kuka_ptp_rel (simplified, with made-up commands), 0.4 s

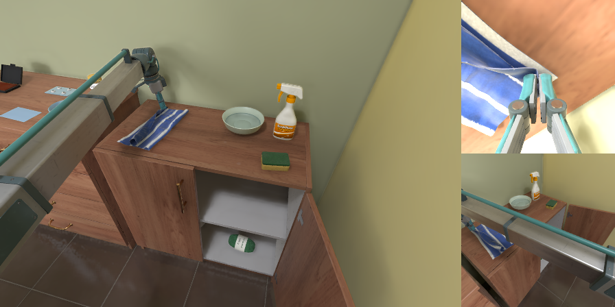R joints -8 93 274 247 -8 -88 57, 1046 103 823, 11 -12 -99, 76 65 0, 2. Torso joints 506. Base. Camera 180 -399 1360, 74 14 -65, 22 -98 3

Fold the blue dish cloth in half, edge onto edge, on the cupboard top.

GRIP(19.9)
